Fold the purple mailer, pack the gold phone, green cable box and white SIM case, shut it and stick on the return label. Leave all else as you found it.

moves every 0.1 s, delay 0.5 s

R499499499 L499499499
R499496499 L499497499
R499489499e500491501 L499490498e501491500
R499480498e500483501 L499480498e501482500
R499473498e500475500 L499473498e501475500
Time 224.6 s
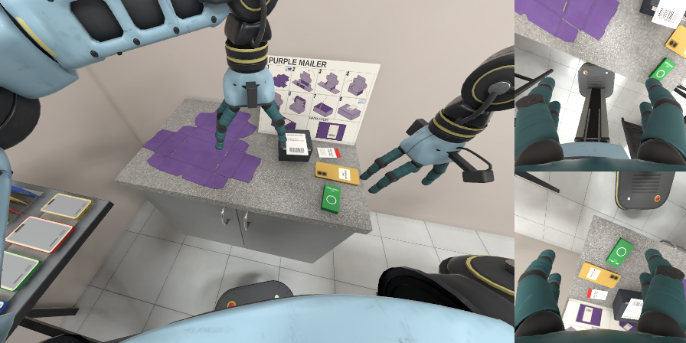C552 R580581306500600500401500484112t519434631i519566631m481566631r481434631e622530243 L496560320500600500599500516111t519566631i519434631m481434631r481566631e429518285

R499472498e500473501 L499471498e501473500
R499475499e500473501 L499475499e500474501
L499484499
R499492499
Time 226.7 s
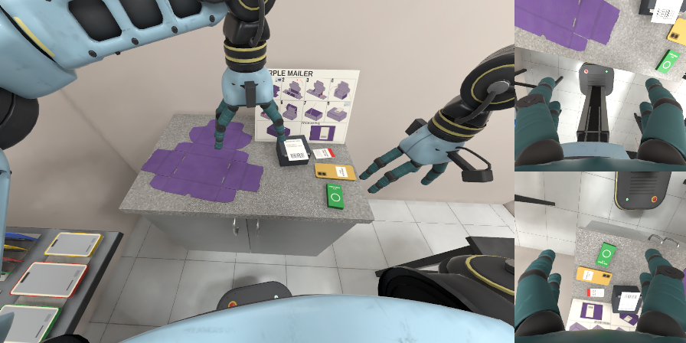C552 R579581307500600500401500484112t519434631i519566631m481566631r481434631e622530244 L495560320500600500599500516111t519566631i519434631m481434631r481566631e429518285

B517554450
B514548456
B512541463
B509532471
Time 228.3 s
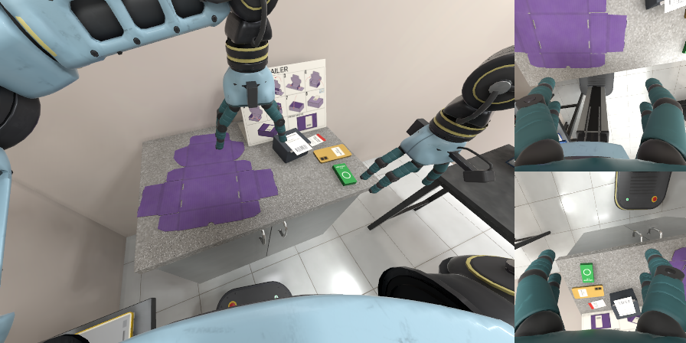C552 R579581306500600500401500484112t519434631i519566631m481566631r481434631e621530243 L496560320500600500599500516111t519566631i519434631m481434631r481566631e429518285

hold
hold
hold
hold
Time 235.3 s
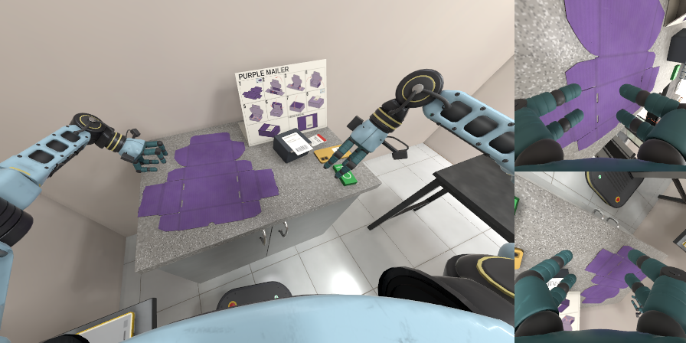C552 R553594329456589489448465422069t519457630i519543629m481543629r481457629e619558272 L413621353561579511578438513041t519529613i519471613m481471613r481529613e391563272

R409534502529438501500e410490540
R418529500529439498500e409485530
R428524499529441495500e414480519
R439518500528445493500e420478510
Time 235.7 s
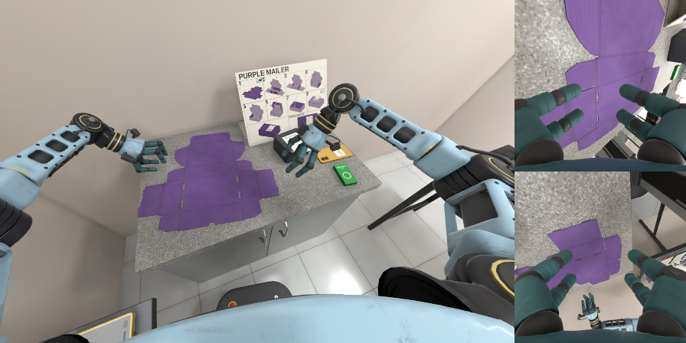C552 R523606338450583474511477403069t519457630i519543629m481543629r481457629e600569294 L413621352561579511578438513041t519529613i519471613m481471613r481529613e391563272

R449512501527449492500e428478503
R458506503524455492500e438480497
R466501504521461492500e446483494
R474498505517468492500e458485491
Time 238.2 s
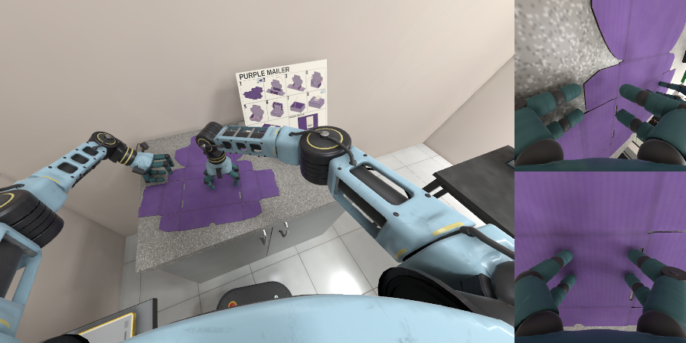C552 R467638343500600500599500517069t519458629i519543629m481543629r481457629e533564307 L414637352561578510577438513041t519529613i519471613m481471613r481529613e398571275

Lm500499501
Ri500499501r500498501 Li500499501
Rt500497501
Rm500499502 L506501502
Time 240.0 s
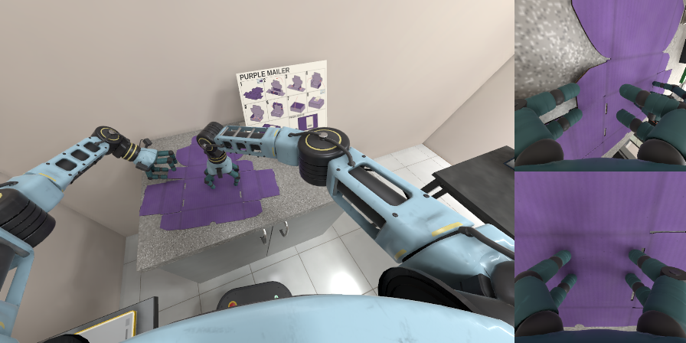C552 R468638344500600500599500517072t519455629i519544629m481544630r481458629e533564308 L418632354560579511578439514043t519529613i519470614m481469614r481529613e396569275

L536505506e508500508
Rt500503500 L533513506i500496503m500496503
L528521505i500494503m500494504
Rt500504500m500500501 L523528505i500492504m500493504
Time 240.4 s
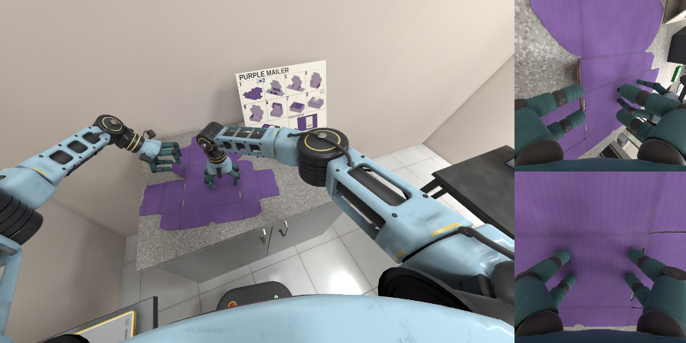C552 R467638344500600500599500517072t519454629i519543629m481543629r481457629e532564308 L425624355560579511578439513039t519529613i519474611m481474611r481529613e394565275

Rt500504500 L518531504m500496502
L515532502i500499500
Rt500504500m500500501 L510524502
L505513501i500501499m500501499
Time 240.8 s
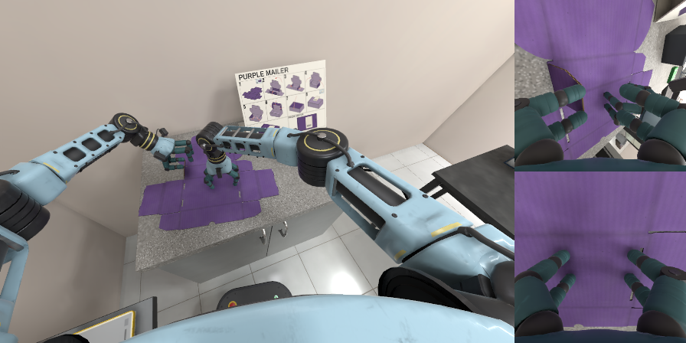C552 R467638344500600500599500517072t519454630i519542629m481542629r481457630e531564308 L437624357560579511578439513036t519529613i519476611m481476611r481529613e395564277

L499493500
L493475498
L485462492
Ri500499501 L479456483
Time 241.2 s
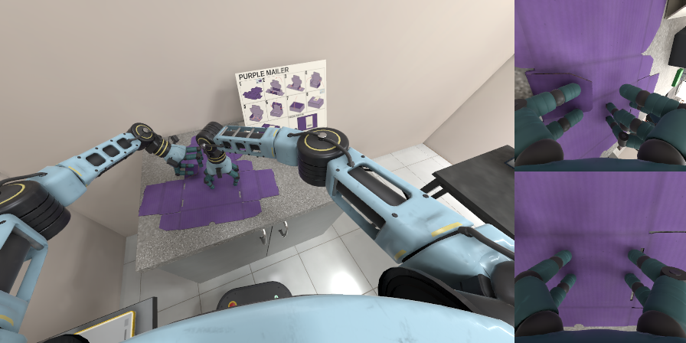C552 R467637344500600499599500517070t519456629i519543629m481543629r481457629e532564308 L442632358561579510577438513042t519529613i519470614m481470614r481529613e400569279

L473460470
Rr500496500 L469466460
L470479450
L475493442
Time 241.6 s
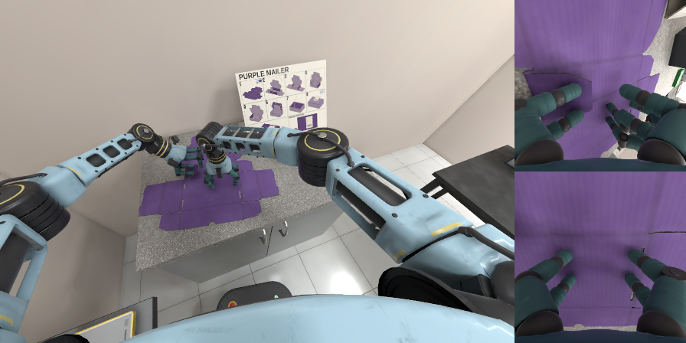C552 R467638344500600499599500517069t519457629i519543629m481543629r481457629e532564308 L442631357561579511578438513041t519529613i519472613m481472613r481529613e400569279

Rt500501500 L480504437
L484511435
Rr500495500 L487515434
Rr500495501 L488517434
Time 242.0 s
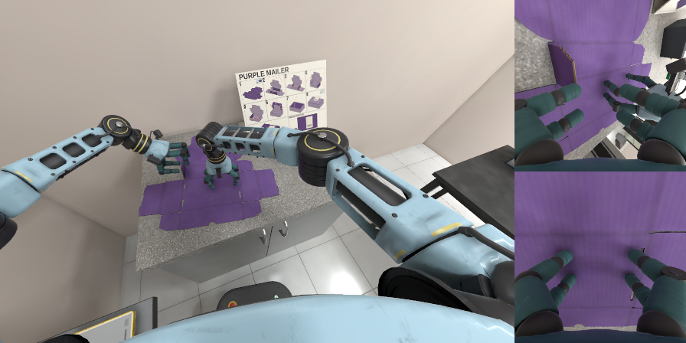C552 R467638344500600500599500517069t519458629i519543629m481543629r481458629e532564308 L433619348560579512578438513041t519529613i519472613m481472613r481529613e389562270

Rt500500501 L488519435
Rr500494501 L489523439
Rm500499500 L492530454
Ri500499500 L495537471
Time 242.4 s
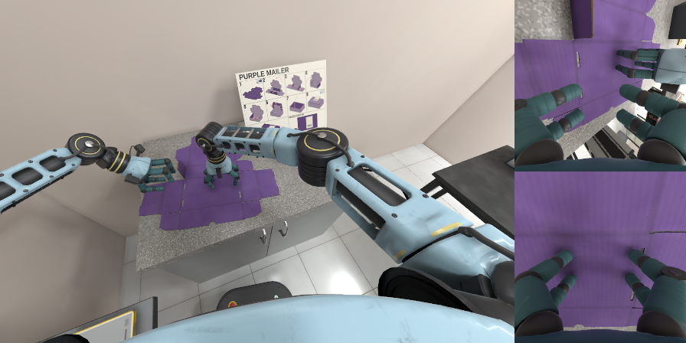C552 R467638344500600500599500517069t519458629i519543629m481543629r481458629e532564308 L427619329560579512578438513041t519529613i519472613m481472613r481529613e378560252

L498536486
L501529494
L505519499
L508510501
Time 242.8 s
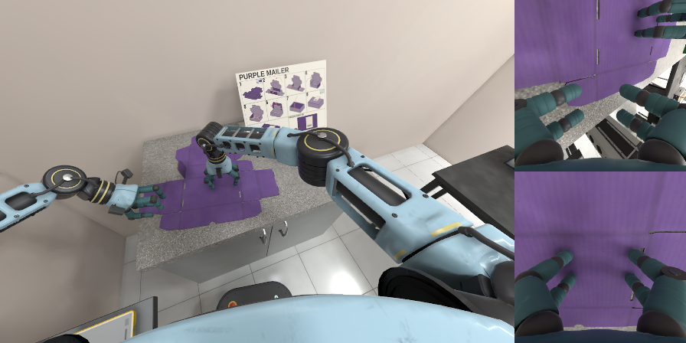C552 R467638344500600500599500517069t519457629i519543630m481543630r481457629e532564308 L423626309561579512578438513041t519529613i519472613m481472613r481529613e373558234

Rm500500501 L511504503
L512501503
hold
Rt500499500 L507500502i500499501m500499501
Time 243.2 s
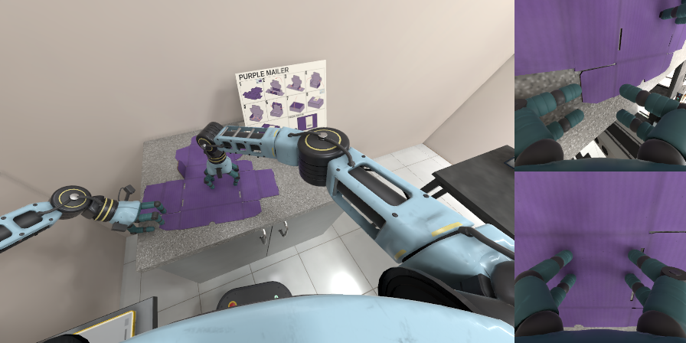C552 R467638344499600500599501517069t519457629i519543629m481543629r481457629e532564308 L422635303561578511577438513041t519529613i519472613m481472613r481529613e372559231

hold
Rr500493501
hold
Rt500498500i500498501m500499501
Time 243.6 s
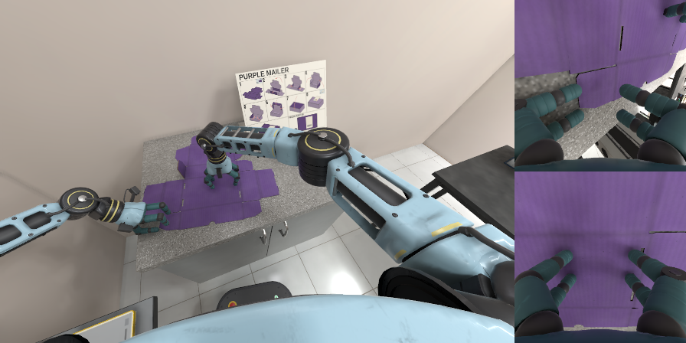C552 R467638344499600500599501517069t519458629i519543629m481543629r481458629e532564308 L425638304561579511578438514041t519529613i519472612m481472612r481529613e373560232

Rr500492500
L506497502
Rt500498500i500498501m500499501 L506491503
Rt500498500m500499501 L509482503
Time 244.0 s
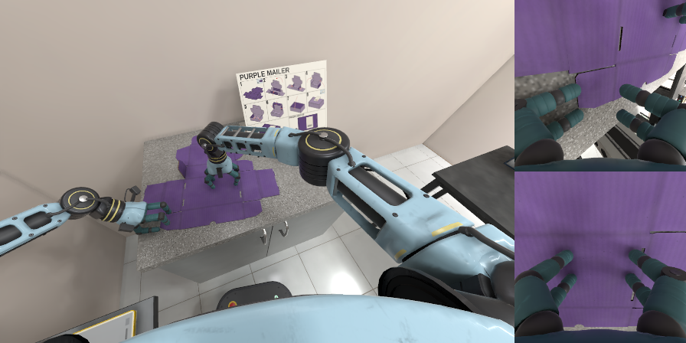C552 R468638344500600500599500517069t519458629i519544629m481544629r481458629e533564309 L425637304560579511578439514042t519529613i519471613m481471613r481529613e373560233

L512475504i500502498
Rt500498500 L518471505i500504497
Ri500498500 L524471506
Rr500492500 L530475507i500504497
Rt500498500 L534481508e501499514
Rr500492501 L535488508i500499502e502500518
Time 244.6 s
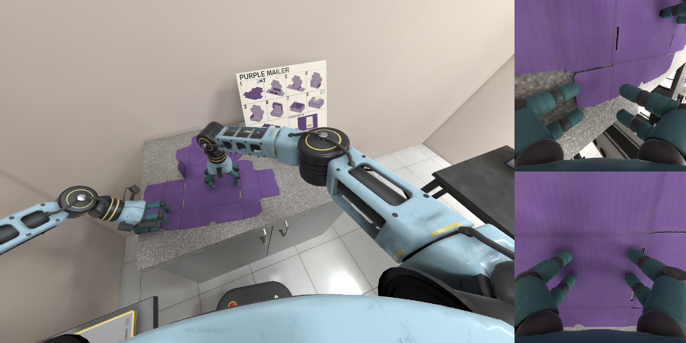C552 R468638344500600500599500517070t519457629i519543629m481543629r481457629e533564308 L426635304560579511578439514044t519529613i519468615m481471613r481529613e373559232

L536495507i500497503
Rr500493501 L535503507
Rt500500501 L534511506i500495504
Ri500500501m500501501r500494501 L530520506i500493505
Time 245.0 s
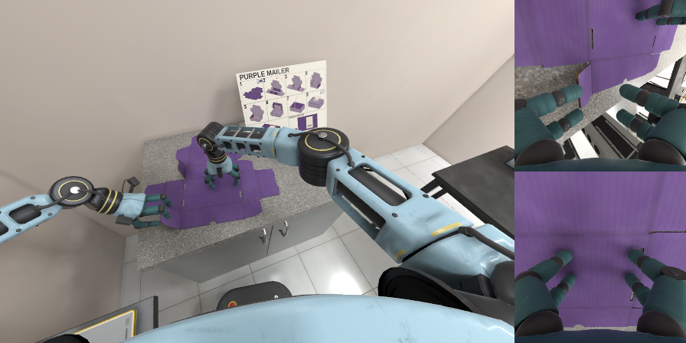C552 R468638344500600500599500517070t519457629i519543629m481543629r481457629e532564308 L431626305560579511578439514039t519529613i519474610m481471613r481529613e373558232

L525527505i500491505
Rm500502501 L519531504i500493503
L514532503i500495502
Ri500500501 L510525501i500496501
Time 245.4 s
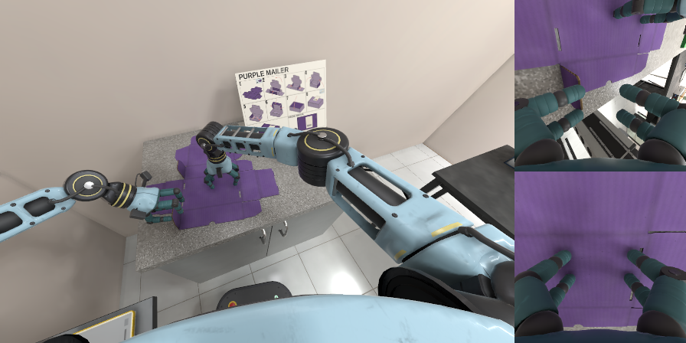C552 R467637344500600500599500517070t519456629i519542629m481542629r481456629e532564308 L440622307560579511578439513036t519529613i519476610m481471613r481529613e373558237

Rt499500500 L504513501i500498500
Rt500500499i500501500 L499493500
Rt500500499r500493500 L494475500
L483461502
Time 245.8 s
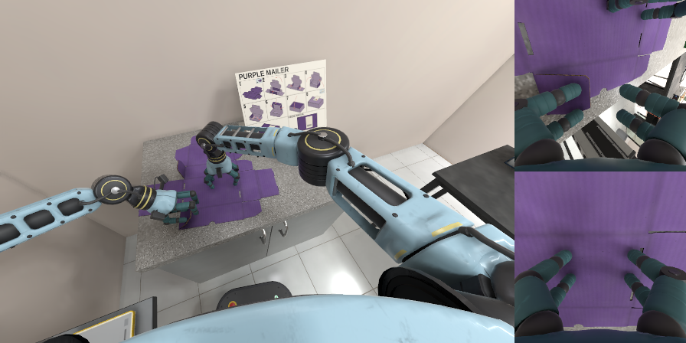C552 R467637344500600500599500517070t519456630i519542629m481542629r481457630e532564308 L450629308561579510578438513042t519529613i519470614m481471613r481529613e375561244

L472455504i500498500
L459459507i500500499
Rm500502500 L449467511i500501499
L441482514i500501499
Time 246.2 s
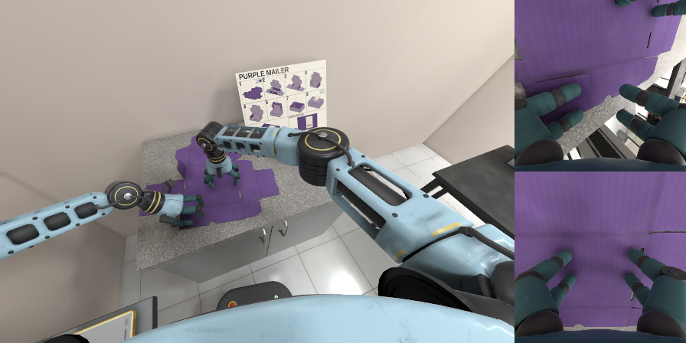C552 R467637344500600500599500517070t518457629i519543630m481543630r481457630e532564308 L452635308561579511578438513042t519529613i519470614m481471613r481529613e376563246

L436497515i500501499
Rt500500501 L434509515
Ri500500501 L434515515
L435518515e502503511
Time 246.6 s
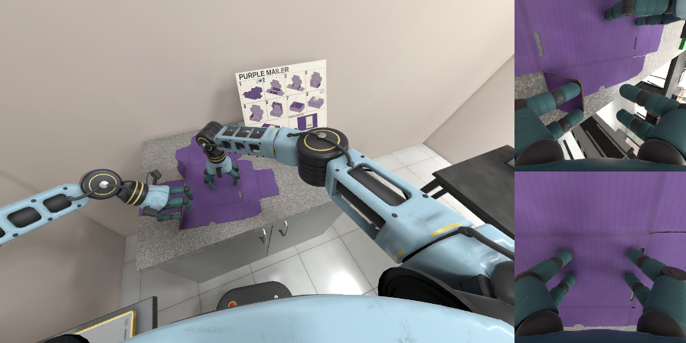C552 R467637344500600499599500517070t518457629i519543629m481543629r481457629e531564308 L444622309561579511578438513043t519529613i519470614m481471613r481529613e374559240

L436521515e503503515
Rm500501501 L447529513
L461537510
L477538506
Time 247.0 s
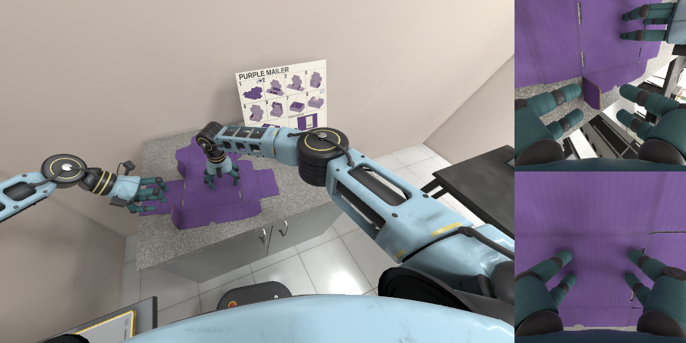C552 R467637344500600500599500517070t518457629i519543629m481543629r481457629e532564308 L425619314561578511577438513041t519529613i519471613m481471613r481529613e373557236

L489534503
Rr500492501 L496523502
hold
Ri500499501
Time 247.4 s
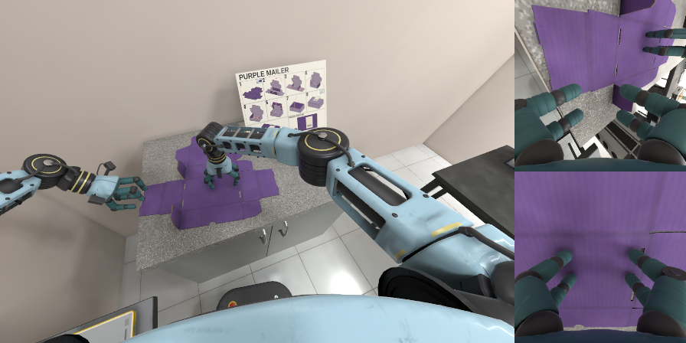C552 R467638344500600500599500517070t518457629i519543629m481543629r481457629e532564308 L407624318562578510577437513041t519529613i519471613m481471613r481529613e374559240

hold
Rm500501501
Rr500492500
hold
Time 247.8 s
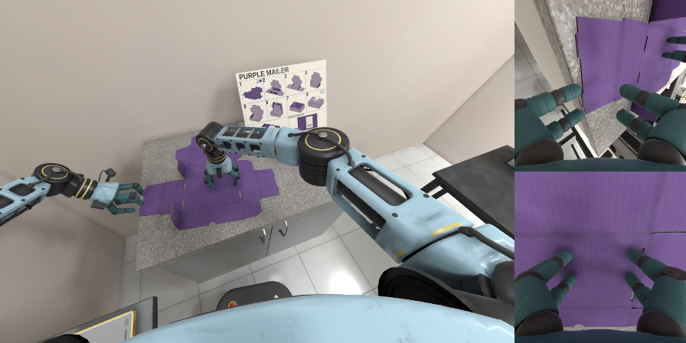C552 R467637344500600500599500517070t518457629i519543629m481543629r481457629e532564308 L399636320562578510577438513041t519529613i519471613m481471613r481529613e375563245

Ri500499500
hold
L501501502
hold
Rr500492500
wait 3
L501500501
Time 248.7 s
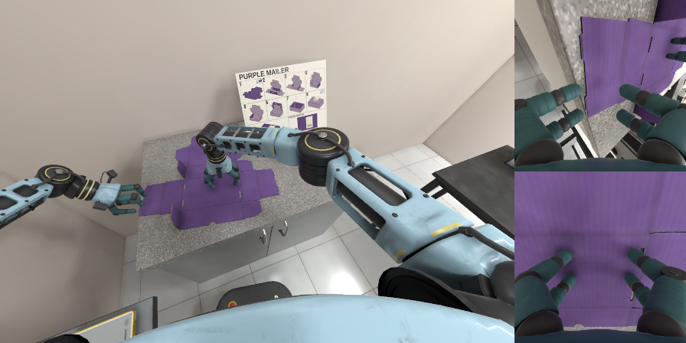C552 R467637344500600500599500517070t518457629i519543629m481543629r481457629e532564308 L399637320561579511577438513041t519529613i519471613m481471613r481529613e375563245

Rr500495500 L503500501
Rt500500499r500496500 L506500502
Rr500497500 L509500502
L510500502
Rt501500501r500498501 L511500502
Rr500499501 L510500502
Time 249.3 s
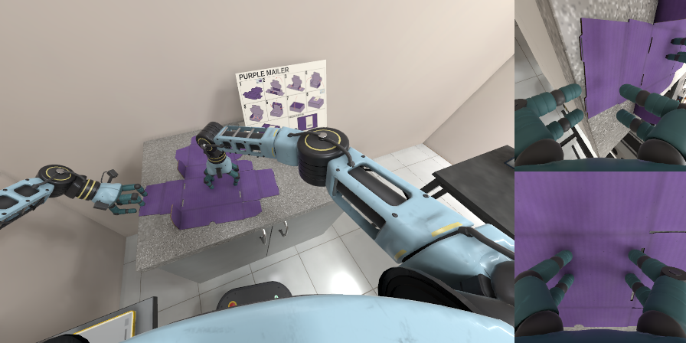C552 R467637344500600500599500517070t519457629i519543629m481543629r481454629e532564308 L399637320561579511577438513041t519529613i519471613m481471613r481529613e376563245

Rm500500501 L510500502
Rr500499501 Lm500501499
Rt500498501i500497501
Rm500498501r500499501 Lm500502498
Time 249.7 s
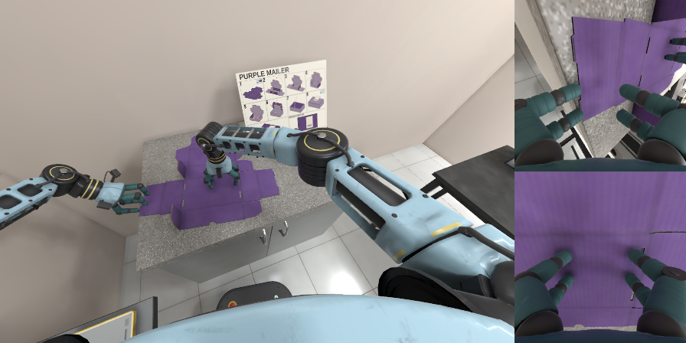C552 R467638344500600500599500517070t519457628i519543629m481543629r481454629e532564308 L402637320561579511578438513041t519529613i519471613m481471613r481529613e376563245

Rt500497501i500496501
R502512499m500497500 Lm500503498
Rt500496500i500495500 L507500503
Rm500496500r500499500 L509494504
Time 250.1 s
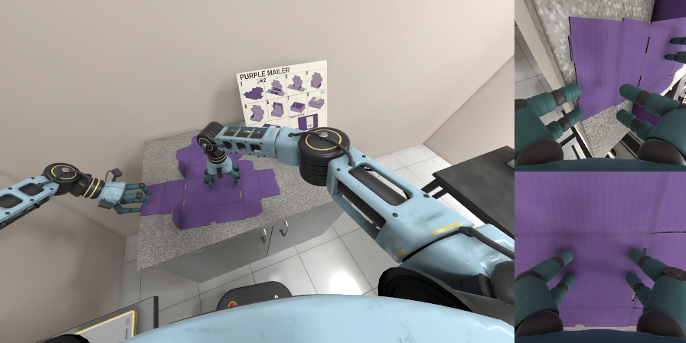C552 R468638344500600500598500517070t519459629i519545629m481545629r481456629e533564309 L403637321560579510578439513041t519529613i519471613m481470614r481529613e376563246

Rt500496500 L511486504m500504497
Rt500496500m500496501r500500501 L515477505
Ri500495501r500501501 L521472506
Rt500495500i500494501m500495501 L529472507m500506495
L530475507
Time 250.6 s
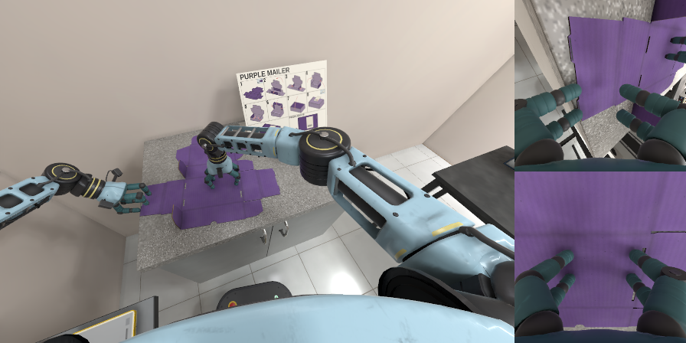C552 R468637344500600500598500518070t519459630i519544629m481545629r481456629e534564309 L403637321560579510578439513041t519529613i519471613m481470614r481529613e376563246

Rm500492501 L512479504
Ri500493500 L487485500m500498503
Rm500492501 L468501495m500497504
Rt500501501 L463519493m500497503
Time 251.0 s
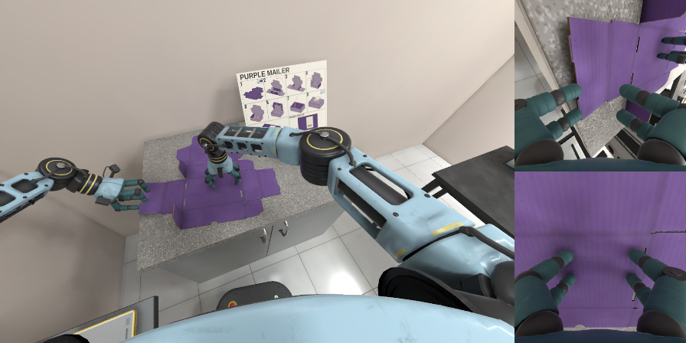C552 R468638345500600500598500518071t519457629i519544629m481546629r481457629e534564309 L405631321560580510578439513041t519529613i519471613m481470613r481529613e376561244

Rt500502501i500494501m500492501 L474536495m500497502
Rt500503501 L488543498
Rr500501501 L498534500
Rt500503500m500490500 L503520501m500499501
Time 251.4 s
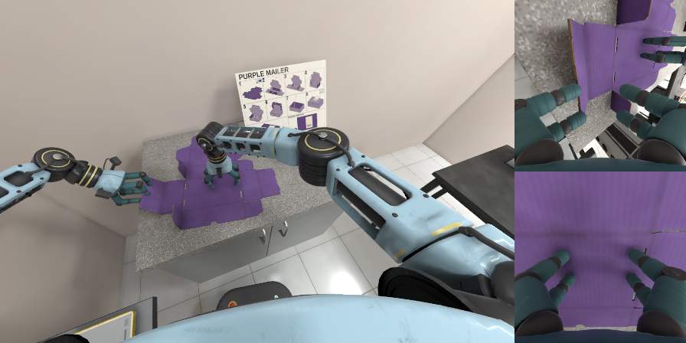C552 R467638344500600500598500518074t519454629i519543629m481545629r481456629e532564308 L408623322560579510578439513041t519529613i519471613m481475609r481529613e374559243

Rt500503500 L514508503
Rt500504500m500489500 L527499505e500496503
L532487506500500499500
Rt500504500 L530474506501500497500
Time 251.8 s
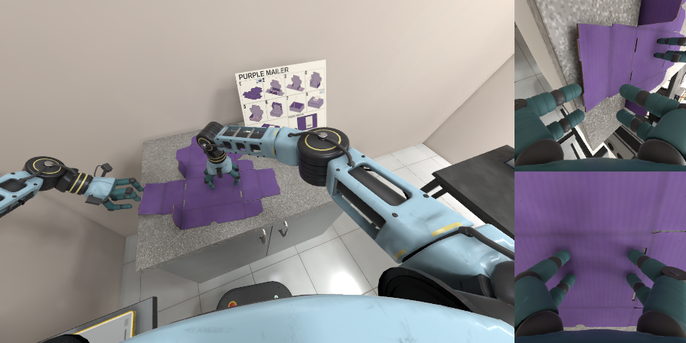C552 R467637344500600500598500518072t519454629i519543629m481545629r481457629e532564308 L399631320561578510577438513041t519529613i519471613m481472612r481529613e375562244

L527463505
Rt500504500 L526457505
L530455505500500498500
L535458507
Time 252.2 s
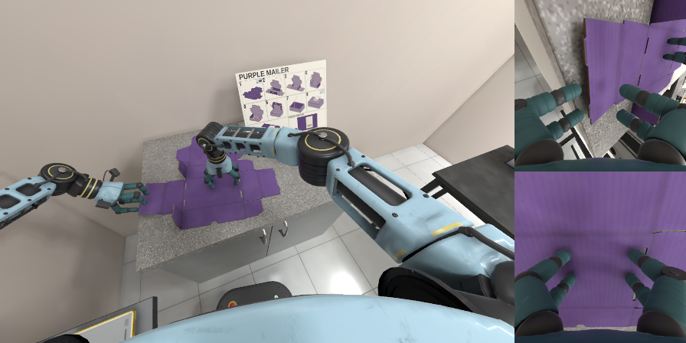C552 R467637344500600500598500518072t519455629i519543629m481543629r481457629e532564308 L403636321561579511577438513041t519529613i519471613m481471613r481529613e376563245

L541463508
Rm500493501 L546470509
Rr500499502 L550478509
L553486509500500500500
